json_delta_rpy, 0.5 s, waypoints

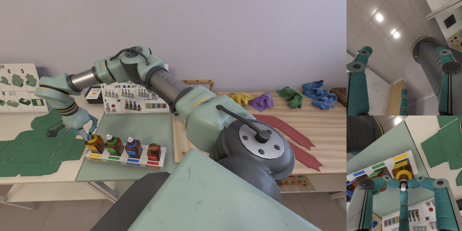R 579 -105 159, 0 0 -100, 94 -35 0, 18, tips 0 -18 132, 15 8 132, -14 7 132. L 304 430 348, 0 0 -100, 50 -87 0, 142, tips 0 82 147, 71 -41 147, -71 -41 147. Base. Head -52 47. Camera 75 -60 660, 41 -54 -74, -79 -61 0

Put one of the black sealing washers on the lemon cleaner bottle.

{"right": {"position": {"x": -0.2, "y": -0.2, "z": -0.4}, "grip": 0.19, "thumb": {"thumb_x": 0.0, "thumb_y": -6.0, "thumb_z": -0.1}, "index": {"index_x": 5.3, "index_y": 3.1, "index_z": -0.1}, "middle": {"middle_x": -5.8, "middle_y": 3.6, "middle_z": 0.0}}, "left": {"position": {"x": 0.1, "y": 0.0, "z": 0.0}}, "head": {"pan": 0.1, "tilt": 0.0}}
